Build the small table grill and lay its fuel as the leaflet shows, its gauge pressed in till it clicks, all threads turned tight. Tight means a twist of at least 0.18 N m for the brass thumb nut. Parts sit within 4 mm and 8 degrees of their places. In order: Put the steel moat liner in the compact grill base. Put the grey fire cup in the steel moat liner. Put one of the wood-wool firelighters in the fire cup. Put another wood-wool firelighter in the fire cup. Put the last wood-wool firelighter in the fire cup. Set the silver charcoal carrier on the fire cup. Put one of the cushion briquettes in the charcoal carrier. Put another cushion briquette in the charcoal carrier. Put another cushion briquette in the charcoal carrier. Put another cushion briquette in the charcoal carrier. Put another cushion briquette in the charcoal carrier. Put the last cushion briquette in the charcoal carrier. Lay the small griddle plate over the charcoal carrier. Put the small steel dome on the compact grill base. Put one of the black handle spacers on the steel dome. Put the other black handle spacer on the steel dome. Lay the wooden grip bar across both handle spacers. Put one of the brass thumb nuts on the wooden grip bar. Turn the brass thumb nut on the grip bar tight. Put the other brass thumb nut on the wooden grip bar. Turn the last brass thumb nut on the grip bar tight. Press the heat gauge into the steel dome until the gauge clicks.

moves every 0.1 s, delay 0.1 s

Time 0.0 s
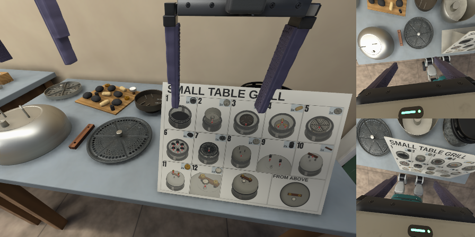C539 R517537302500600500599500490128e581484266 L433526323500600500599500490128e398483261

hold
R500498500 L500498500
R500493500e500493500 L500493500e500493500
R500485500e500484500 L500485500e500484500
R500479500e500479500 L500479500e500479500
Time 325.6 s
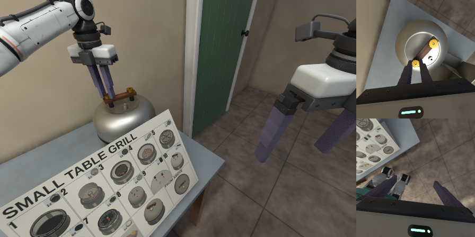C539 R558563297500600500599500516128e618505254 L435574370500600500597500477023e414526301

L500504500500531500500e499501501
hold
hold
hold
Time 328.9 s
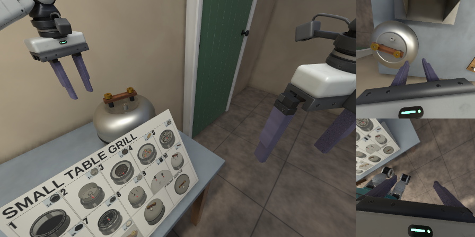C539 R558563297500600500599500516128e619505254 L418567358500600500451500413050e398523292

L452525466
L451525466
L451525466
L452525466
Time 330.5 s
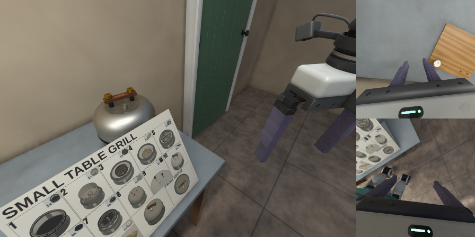C539 R558563297500600500599500516128e619505254 L333611299501600500451500413050e362540231

L455523469
L462519474
L473514482
L485508490
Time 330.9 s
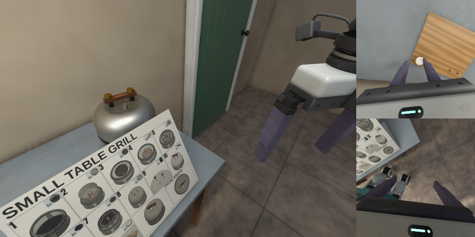C539 R558563297500600500599500516128e619505254 L315620287501600500451500413050e362540230

L494503497
hold
hold
hold
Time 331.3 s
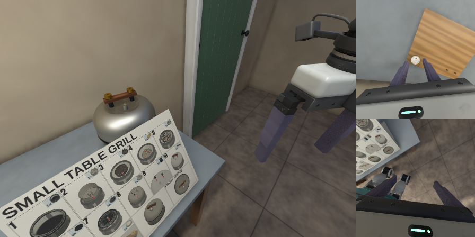C539 R558563297500600500599500516128e618505254 L312621285500600500451500413050e362540231

L500508500
L500516501500501500500
L500522501
L500522500
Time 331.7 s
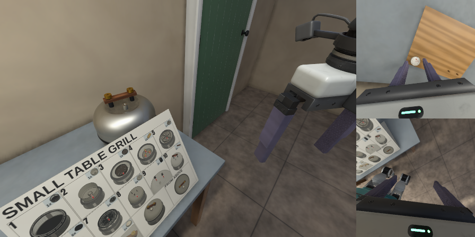C539 R558563297500600500599500516128e618505254 L312626285500600500450500413050e362540232

L500515500
L500507500
hold
hold
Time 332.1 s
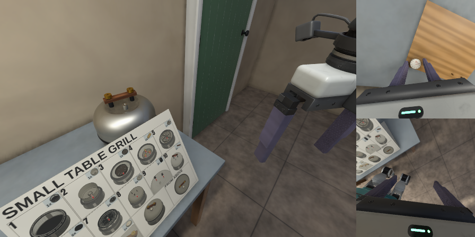C539 R558563297500600500599500516128e618505254 L312631285500600500450500413050e362541235

L500500500500500500474
hold
hold
hold
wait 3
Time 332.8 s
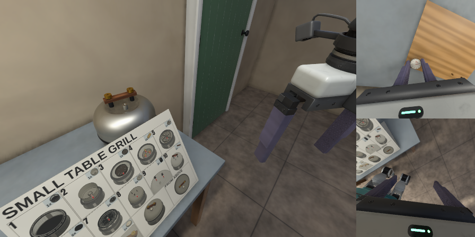C539 R558563297500600500599500516128e618505254 L312631285500600500450500413036e363541235

hold
L500489500
L501476501
L505464503
L512458506
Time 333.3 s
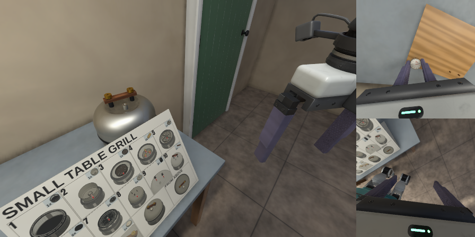C539 R558563297500600500599500516128e618505254 L313625286500600500450500413036e362540233

L526463515
L540473524e499501493
L550478529e499502499
L553479531500499499500e500501506
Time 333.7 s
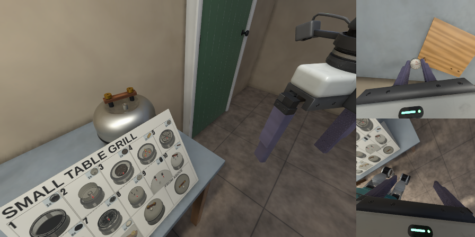C539 R558563297500600500599500516128e618505254 L326610293499600500450500413036e362539228

L554479532e500500512
L554479532
L554478532
L553478531500499500500
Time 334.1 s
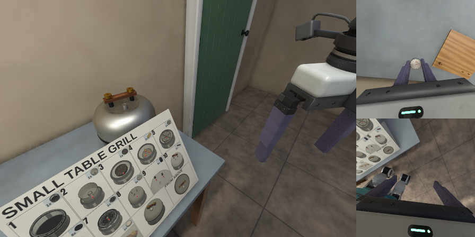C539 R558563297500600500599500516128e618505254 L349600307500600500451500413036e362540232

L553479532
L553479532
L554478532
L554478531e513492540
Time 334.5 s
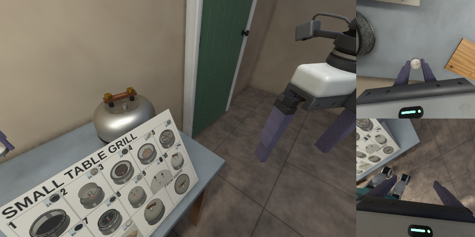C539 R558563297500600500599500516128e618505254 L372591321499600500452500413036e364539245

L553479531500499499500e515489541
L553478531
L553479532
L553478532
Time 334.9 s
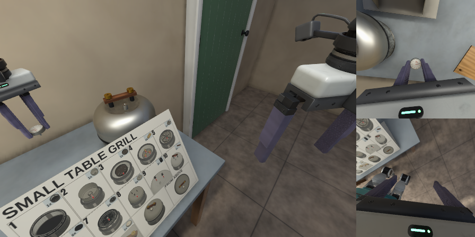C539 R558563297500600500599500516128e618505254 L396582334500600500452500412036e371535264

L553478531
L553479531
L553479531500499500500e541483538
L553480531e544476532
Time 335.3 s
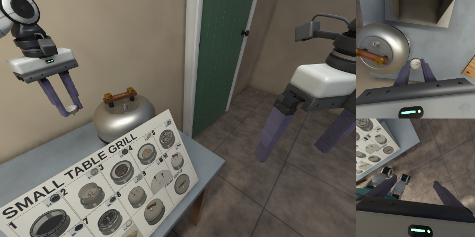C539 R558563297500600500599500516128e618505254 L419572348500600499453499412036e385530283

L550485530e546479529
L547492528e545487524
L544504527
L540513524501499500500
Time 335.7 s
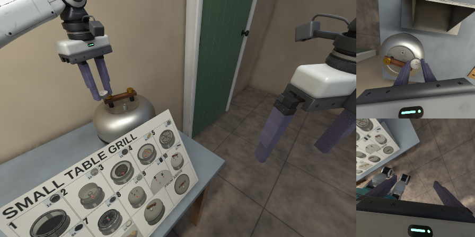C539 R558563297500600500599500516128e618505254 L440567360500600499453499412036e405522296

L527519516
L514520509
L505513503
hold
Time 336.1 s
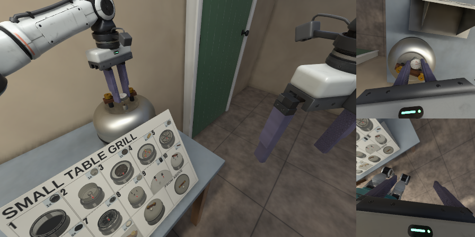C539 R558563297500600500599500516128e618505254 L450575367500600499454499411036e418524302

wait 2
L499500500
hold
L498500500
hold
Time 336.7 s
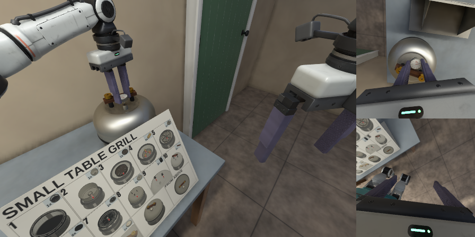C539 R558563297500600500599500516128e619505254 L450575367500600500454500411036e417525302

hold
hold
L501501500501501500500
L501503500
L501505500500501500500
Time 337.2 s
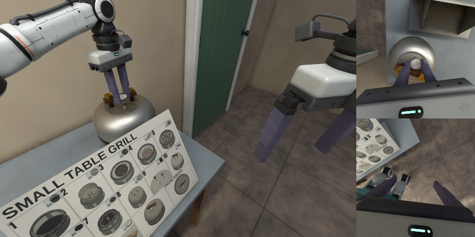C539 R558563297500600500599500516128e618505254 L450575367500600500453500411036e417525302

L501506500
L501507500
L500507500
L500508500
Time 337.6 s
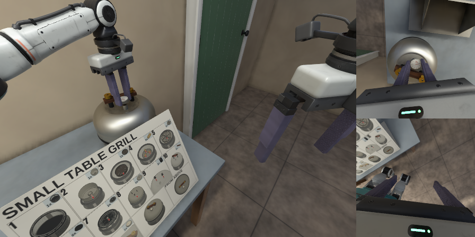C539 R558563297500600500599500516128e618505254 L450578367500600500453500412036e416526302

L500508500
hold
hold
hold
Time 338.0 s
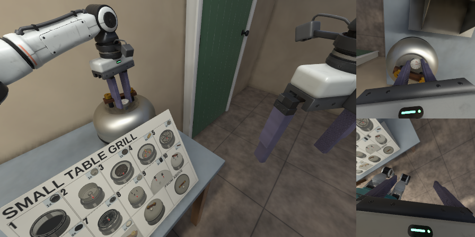C539 R558563297500600500599500516128e618505254 L450580367500600500453500412036e415528302

hold
L500505500
L500508500
L500511500
L500514500
L500516500
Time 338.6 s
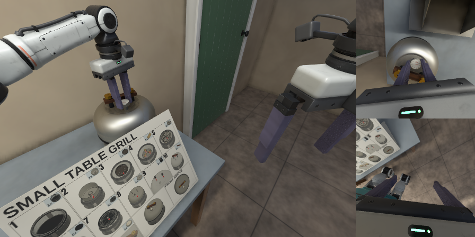C539 R558563298500600501599500516128e618505254 L450581367500600501453501412036e415528302

L500517500
L500517500
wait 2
L500508500
L500501500
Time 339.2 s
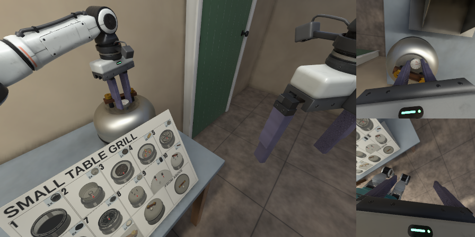C539 R558563298500600501599500516128e618505254 L450581367500600501453501412036e415529302

L500499500
hold
hold
hold
L500499500500500500510
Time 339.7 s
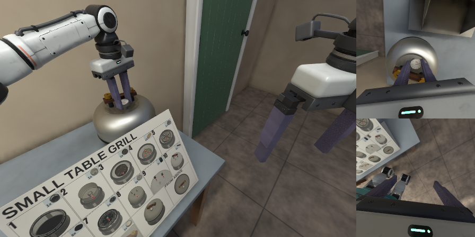C539 R558563297500600500599500516128e618505254 L450581367500600500453500412036e415528302

L500498500
L500487500e504490500
L500472499
L501458494
L501457487500500500540
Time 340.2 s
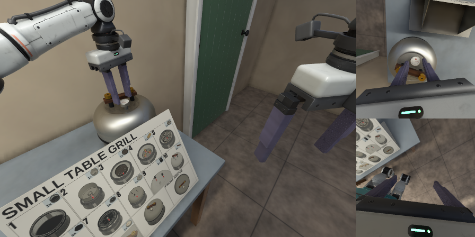C539 R558563297500600500599500516128e618505254 L450575366500600500453500412046e416525301

L499466473500500500540e482483489
L498477458500500500523e467483482
L498484450e463482477
L498486451499500500500e468482476
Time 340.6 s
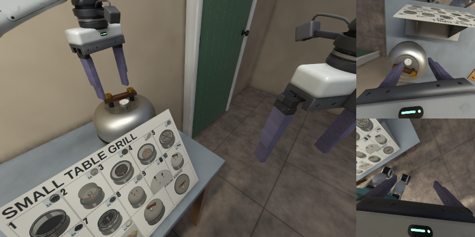C539 R558563297500600500599500516128e619505254 L450559353500600501453501412086e409517297

L499489459e477484479
L499493470e485490485
L500497484
hold
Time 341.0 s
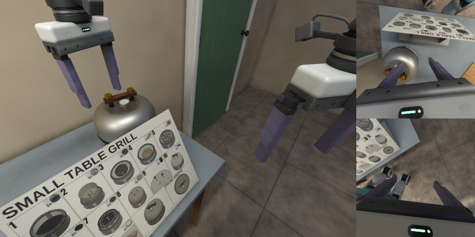C539 R558563297500600500599500516128e618505254 L450554337500600501453501412090e398510288

hold
L500501500
hold
hold
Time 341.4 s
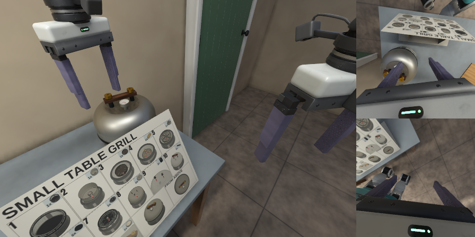C539 R558563297500600500599500516128e618505254 L450555337500600501453500412090e398510287

hold
hold
hold
hold
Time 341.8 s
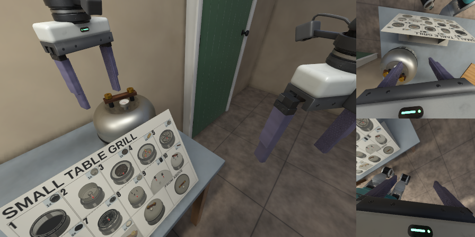C539 R558563297500600500599500516128e618505254 L450555337500600500453500412090e398510287

hold
hold
hold
hold
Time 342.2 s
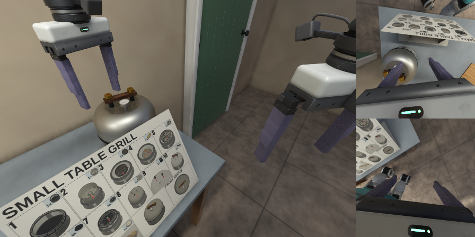C539 R558563297500600500599500516128e618505254 L450555337500600500453500412090e398510287

done
